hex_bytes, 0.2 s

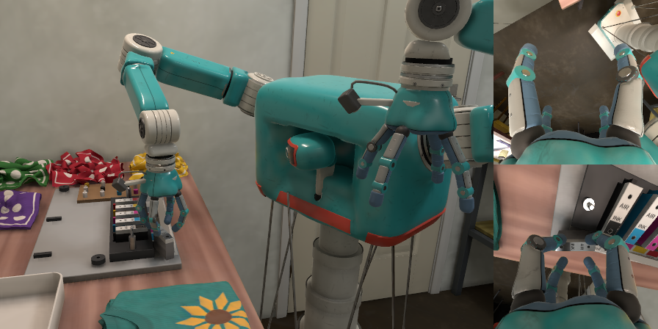R -168 405 840, 0 100 0, 20 0 98, 41, tips 0 -27 123, 27 0 123, 0 27 123, -28 0 123. L 216 188 524, 0 100 -1, -64 1 77, 126, tips 0 73 123, 73 0 123, 0 -73 123, -73 0 123. Base. Camera 488, 1 30 95, 100 -3 0

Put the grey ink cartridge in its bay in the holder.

7F67FE801800800800ACF800800800800800800800800800800800800800800800800800800000800800800800800800800800800800800800800800800
